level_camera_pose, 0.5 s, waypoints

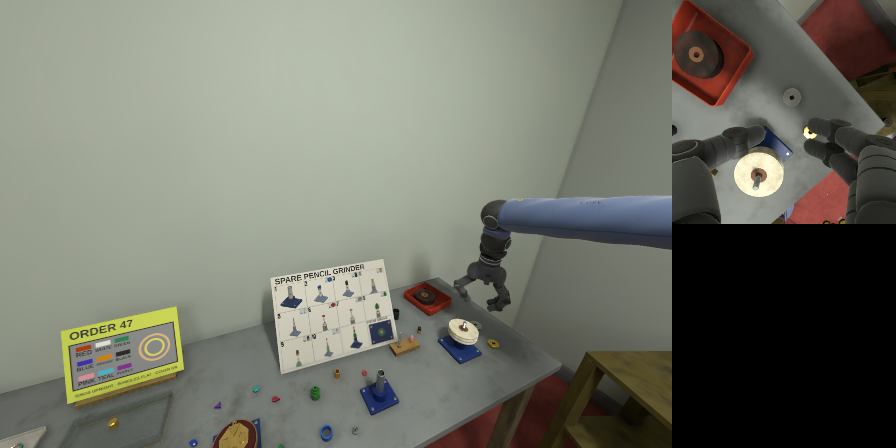R 513 559 678, 7 99 11, 89 -1 -46, 49, tips 0 -35 164, 15 37 168, -15 37 168. Base. Camera 700, 0 35 94, 100 0 0
R628640420507599511589499454049t500500500i500500500m500500500 B500500500

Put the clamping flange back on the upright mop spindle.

R637659427506600497582493443042t500500496i500495492m500495491
